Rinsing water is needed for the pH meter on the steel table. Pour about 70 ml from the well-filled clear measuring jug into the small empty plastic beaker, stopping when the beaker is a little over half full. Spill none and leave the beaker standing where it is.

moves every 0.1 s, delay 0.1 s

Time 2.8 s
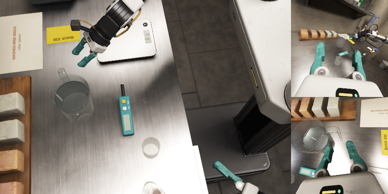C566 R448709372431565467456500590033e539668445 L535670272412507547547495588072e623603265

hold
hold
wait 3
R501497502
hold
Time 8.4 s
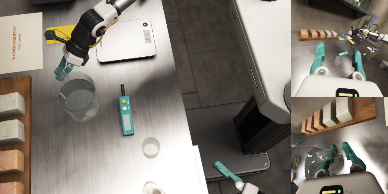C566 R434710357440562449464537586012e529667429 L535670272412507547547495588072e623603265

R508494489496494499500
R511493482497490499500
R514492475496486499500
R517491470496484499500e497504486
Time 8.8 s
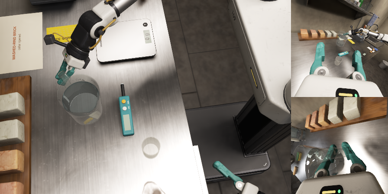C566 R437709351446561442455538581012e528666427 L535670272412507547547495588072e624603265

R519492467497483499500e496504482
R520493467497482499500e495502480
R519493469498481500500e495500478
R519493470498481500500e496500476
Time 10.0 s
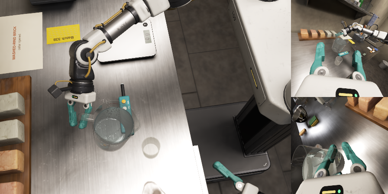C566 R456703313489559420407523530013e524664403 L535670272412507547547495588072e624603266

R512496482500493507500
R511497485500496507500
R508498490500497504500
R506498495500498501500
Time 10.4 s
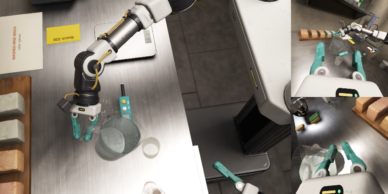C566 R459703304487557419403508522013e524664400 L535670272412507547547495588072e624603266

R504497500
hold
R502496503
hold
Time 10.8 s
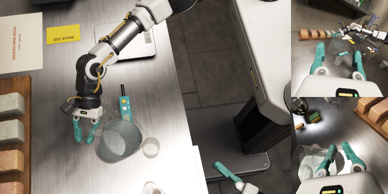C566 R460703303487557419402507520013e524665399 L535670272412507547547495588072e623603266

hold
hold
hold
R503497503
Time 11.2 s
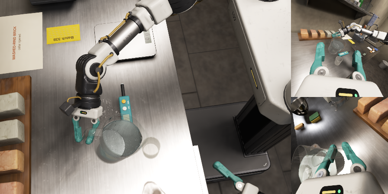C566 R460703303487557419402507520013e524665399 L535670272412507547547495588072e624603266

hold
R503496503
R503496503500500498500
hold
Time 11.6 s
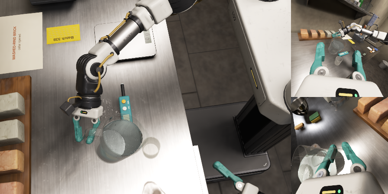C566 R460703303487557419402507520013e524665399 L535670272412507547547495588072e624603266

hold
hold
hold
hold
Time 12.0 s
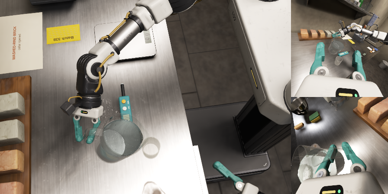C566 R460703303487557419402506520013e524665400 L535670272412507547547495588072e623603266

hold
hold
hold
hold
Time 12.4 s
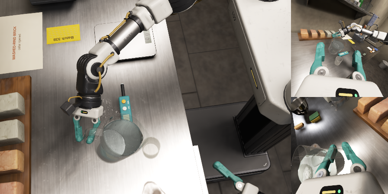C566 R460703303487557419402506520013e524665400 L535670272412507547547495588072e624603266

hold
hold
hold
hold
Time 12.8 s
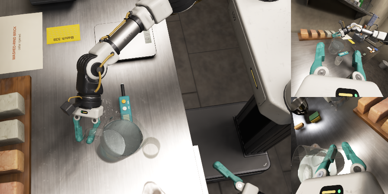C566 R460703303487557419402506520013e524665400 L535670272412507547547495588072e624603266

hold
hold
hold
R504498502500500499500
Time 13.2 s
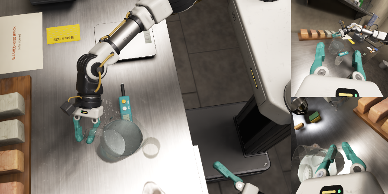C566 R460703303487557419402506520013e524665400 L535670272412507547547495588072e624603266

R506499501501499502500
R509501501502498505500
R511502501502497506500
R511501502502497507500
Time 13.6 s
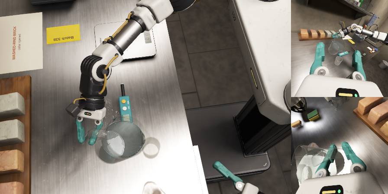C566 R462704303484558420402498519012e525666401 L535670272412507547547495588072e624603266

R509498502502498507500
R507495502502498507500
R506492502502498507500
R506491502501498507500
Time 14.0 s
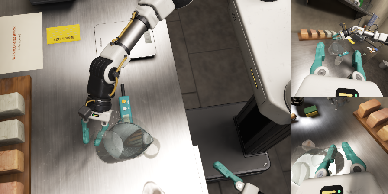C566 R465705303478557421402484516012e525667405 L535670272412507547547495588072e623603266

R506491503501498507500
R505492503501499505500
R504493502501499504500
hold
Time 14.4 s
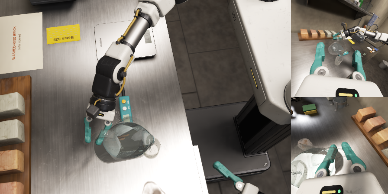C566 R466702303473555421405472513011e524666409 L535670272412507547547495588072e623603266

R503496502
hold
hold
hold
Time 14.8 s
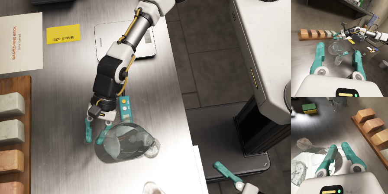C566 R467702303473555421405471513011e524666409 L535670272412507547547495588072e623603266

hold
hold
hold
R502498502499500500500
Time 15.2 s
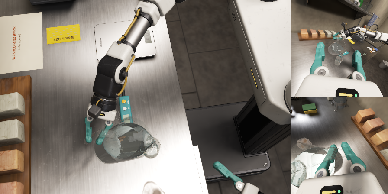C566 R467702303473555421405471513011e524666409 L535670272412507547547495588072e623603266

R502498503499500501500
R502497503499500501500
R502496503500500500500
R503496502500500500500
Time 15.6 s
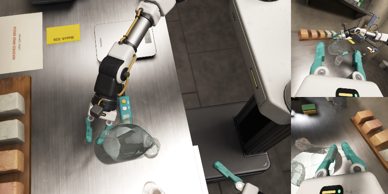C566 R467703303471553421406469513010e525666410 L535670272412507547547495588072e623603266

R503496502500500500500
R503496502500500500500
hold
R499500502501500493500
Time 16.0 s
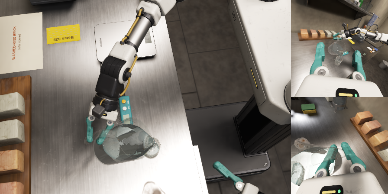C566 R467702303470553421407466513010e525666410 L535670272412507547547495588072e623603266

R496504502501500485500
R494503502500500481500
R494501502500500482500
R494498502500501484500
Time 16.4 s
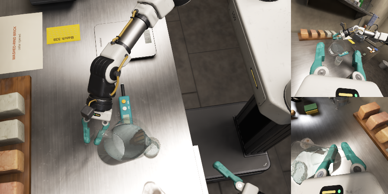C566 R465704303480558421402484512009e524666406 L535670272412507547547495588072e623603266

R494496502500501486500
hold
R500496502500500496500
hold
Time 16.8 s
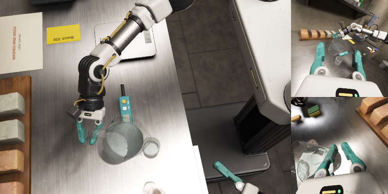C566 R462704303488560421401497513010e524664400 L535670272412507547547495588072e624603266

R502497502500500497500
hold
hold
hold
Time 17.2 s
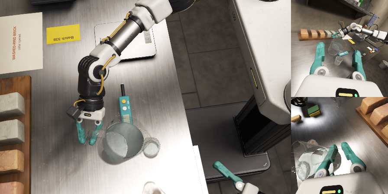C566 R462705303488560421401497513010e524664399 L535670272412507547547495588072e624603266

hold
hold
hold
hold
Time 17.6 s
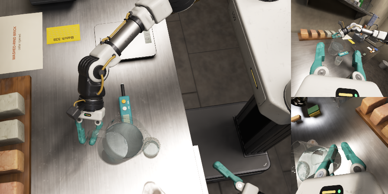C566 R462705303488560421401497513010e524664399 L535670272412507547547495588072e623603266

hold
hold
hold
hold
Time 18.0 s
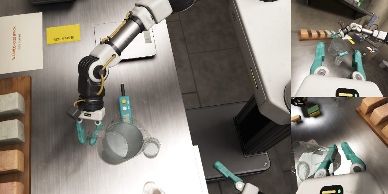C566 R462705303488560421401497513010e524664399 L535670272412507547547495588072e623603266

hold
hold
hold
hold
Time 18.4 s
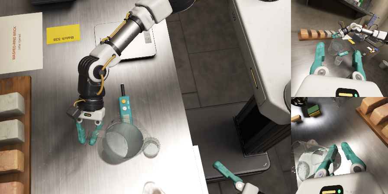C566 R462705303488560421401497513010e524664399 L535670272412507547547495588072e623603266

hold
hold
hold
hold
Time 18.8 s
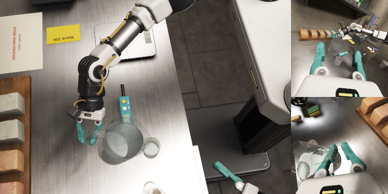C566 R462705303488560421401497513010e524664399 L535670272412507547547495588072e623603266

hold
hold
hold
hold
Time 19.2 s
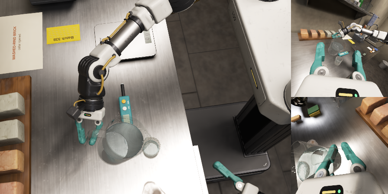C566 R462705303488560421401497513010e524664399 L535670272412507547547495588072e623603266

hold
hold
hold
hold
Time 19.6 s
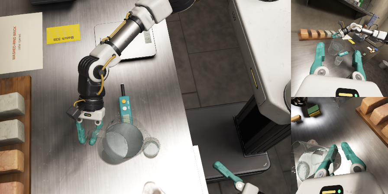C566 R462705303488560421401497513010e524664399 L535670272412507547547495588072e623603266

hold
hold
hold
hold
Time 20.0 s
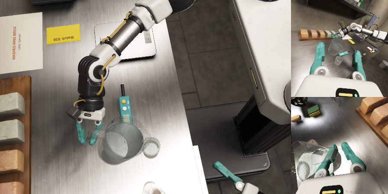C566 R462705303488560421401497513010e524664399 L535670272412507547547495588072e623603266

hold
hold
hold
hold
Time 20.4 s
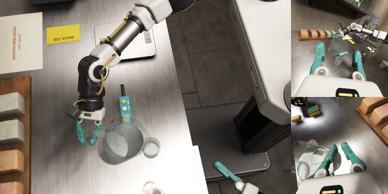C566 R462705303488560421401497513010e524664399 L535670272412507547547495588072e623603266

hold
hold
hold
hold
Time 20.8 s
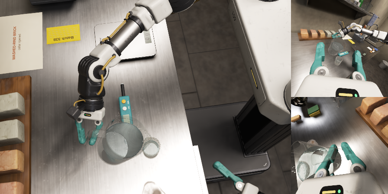C566 R462705303488560421401497513010e524664399 L535670272412507547547495588072e623603266

hold
hold
hold
hold
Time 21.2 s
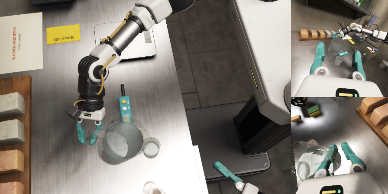C566 R462705303488560421401497513010e524664399 L535670272412507547547495588072e623603266

hold
hold
hold
hold
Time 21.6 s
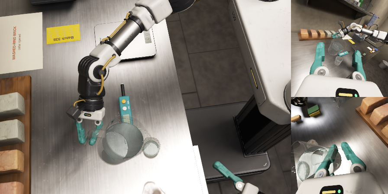C566 R462705303488560421401497513010e524664399 L535670272412507547547495588072e623603266

hold
hold
hold
hold
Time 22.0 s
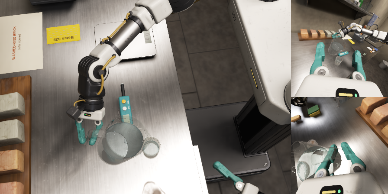C566 R462705303488560421401497513010e524664399 L535670272412507547547495588072e623603266

hold
hold
hold
hold
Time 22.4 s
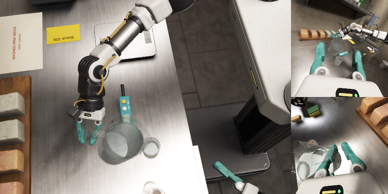C566 R462705303488560421401497513010e524664399 L535670272412507547547495588072e623603266

hold
hold
hold
hold
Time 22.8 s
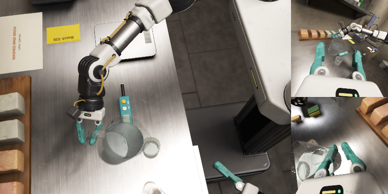C566 R462705303488560421401497513010e524664399 L535670272412507547547495588072e623603266

R500495503500500497500
R498493504500500496500
R495491507499501494500
R492492511499503492500
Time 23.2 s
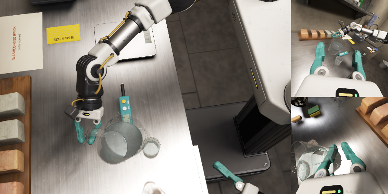C566 R461704303489561421401499513010e524663398 L535670272412507547547495588072e623603266

R491494517499505489500
R492497522500506486500
R492499526499509485500
R492501527499511486500
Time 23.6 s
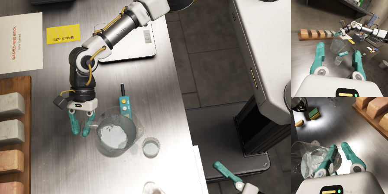C566 R457703309492561421403513520010e523662398 L535670272412507547547495588072e623603266

R491504528499513487500
R490503529499515489500
R489503530498516490500
R488502530498517491500
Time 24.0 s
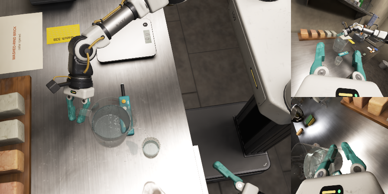C566 R452705320485561422411526538011e523663406 L535670272412507547547495588072e624603266

R488502531498517493500
R487501531499517494500e506507521
R487500532498517495500e506506521
R487499532498518495500e505501521
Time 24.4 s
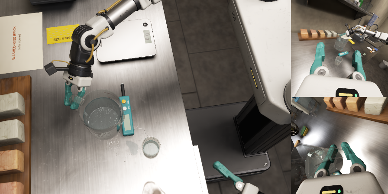C566 R447707332471562427424532557011e525666415 L535670272412507547547495588072e623603266

R487499532498518496500e504498520
R487499532499518496500e504497518
R487500532499518497500e503497516
R487501533498518497500e504498515
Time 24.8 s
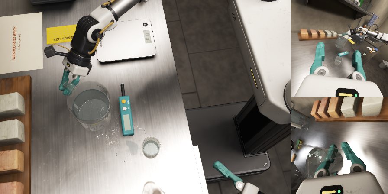C566 R440708345454562436442533574011e527666424 L535670272412507547547495588072e623603266

R488505532498517497500
R489509532498517497500
R490514528497516497500
R492518522496513497500
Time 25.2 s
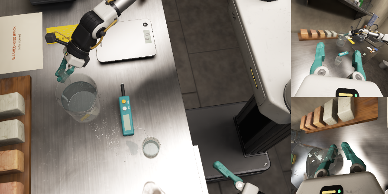C566 R434712357440562450462533586011e528665429 L535670272412507547547495588072e623603266

R495519515496510497500
R498517510497506497500
R501514505500502498500
R502509503502499500500
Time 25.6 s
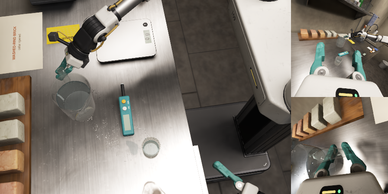C566 R431721363435563457473534590011e529669427 L535670272412507547547495588072e623603266

R503504501505496502500
R503503501509495504500
R502501501510495504500
R502502501510495504500
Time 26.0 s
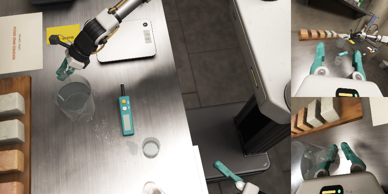C566 R431723363434564460467524591008e529668426 L535670272412507547547495588072e623603265

R502502501508495503500
R502502501505497502500
hold
R502502501501499500500
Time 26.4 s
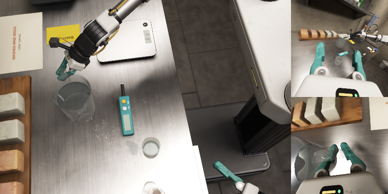C566 R431723363434565462462514591007e528667426 L535670272412507547547495588072e623603265

hold
hold
R501497501500500498500
hold
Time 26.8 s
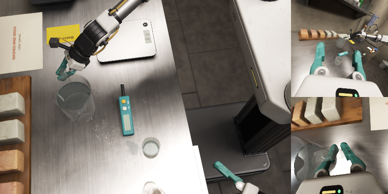C566 R431723363434565462461513591007e528667426 L535670272412507547547495588072e623603265

R501497501
hold
hold
R502497501500500498500
